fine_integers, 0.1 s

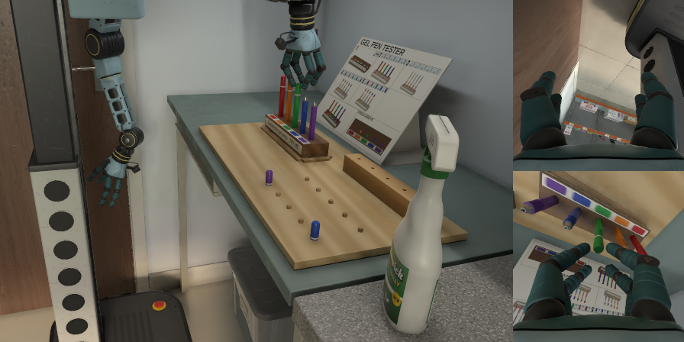R 506 -124 1091, 14 6 -99, -44 90 -1, 20, tips 19 -18 131, 19 18 131, -19 18 131, -19 -18 131. L -20 283 643, -51 8 -86, 27 -93 -25, 112, tips 19 66 131, 19 -66 131, -19 -66 131, -19 66 131. Base. Camera 15 -1149 1323, 32 86 -40, 94 -32 5
50601,-12372,109094,-6744,29126,428,2037,1858,-1843,13090,1857,1814,13097,-1857,1800,13148,-1857,-1813,13083,-2015,28340,64252,-28291,-4853,7484,11170,1856,6607,13106,1857,-6612,13102,-1857,-6613,13102,-1857,6608,13104,0,0,0

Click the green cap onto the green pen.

50640,-12343,110499,-6746,29136,419,1046,1858,-1350,13090,1857,1330,13098,-1857,1205,13148,-1857,-1324,13107,-2006,28353,64248,-28290,-4854,7471,11170,1857,6611,13104,1857,-6614,13101,-1857,-6613,13101,-1857,6613,13101,3,14,-1
